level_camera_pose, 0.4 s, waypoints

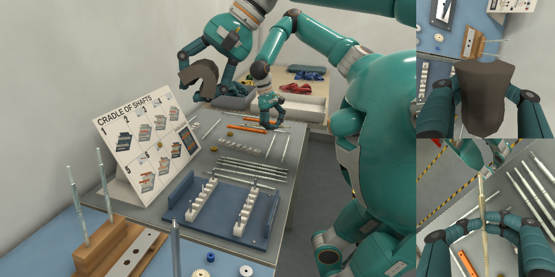R 269 428 988, 34 94 -9, -78 22 -58, 3, tips 0 -13 130, 12 6 131, -12 7 131. L -29 143 514, -58 81 2, -81 -58 11, 16, tips 0 16 143, 12 -17 145, -12 -16 145. Base. Camera 554, 0 43 90, 100 -1 0
R567607497534594491422522442003t500500500i500500500m500500500 L493536379442581502419442511016t500500500i500500500m500500500 B500500500

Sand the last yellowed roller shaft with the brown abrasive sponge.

R569607506531595492406532511000t500519486i500486491m500483485 L479536354447585497415448512019t500503502i500500501m500500501
